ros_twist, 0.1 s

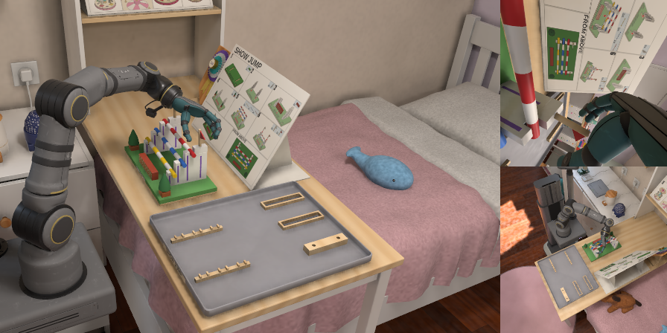R 471 87 157, -8 -84 -54, 100 -9 -1, 60, tips 13 3 105, 20 75 106, 6 75 105. Base. Camera -56 -993 796, 46 73 -52, 87 -49 7

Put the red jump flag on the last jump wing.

twist: {linear: {x: -0.005, y: -0.004, z: 0.018}, angular: {x: 0.08, y: -0.05, z: 0.00}}
gripper: {position: 0.060}
thumb: {thumb_x: 0.000, thumb_y: 0.000, thumb_z: 0.000}
index: {index_x: 0.000, index_y: 0.000, index_z: 0.000}
middle: {middle_x: 0.000, middle_y: 0.000, middle_z: 0.000}
cmd_vel: {linear: {x: 0.000, y: 0.000}, angular: {z: 0.00}}
